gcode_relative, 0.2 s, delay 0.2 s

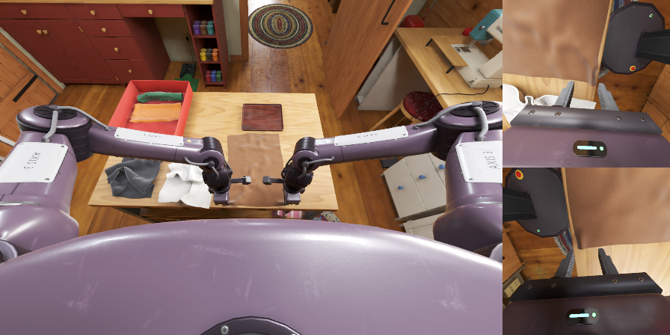R 325 -138 65, 2 0 -100, 100 0 2, 46. L 326 99 65, 2 0 -100, -100 -1 -2, 46. Base. Head 0 63. Camera 96 0 746, 46 0 -89, 0 -100 0

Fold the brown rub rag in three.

T2 G91 G1 X0.1 Y-0.1 Z-1.1
